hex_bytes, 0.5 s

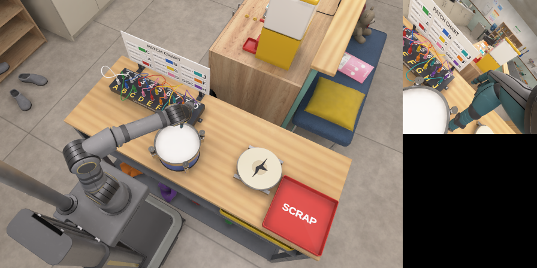R -59 970 571, -3 100 2, 45 0 89, 61, tips 13 -10 103, 13 89 104, 6 37 62. Base. Camera 1259, 0 89 45, 100 0 0

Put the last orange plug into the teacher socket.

5F46877F48037BA9083EA800800800800800800800800800800800800
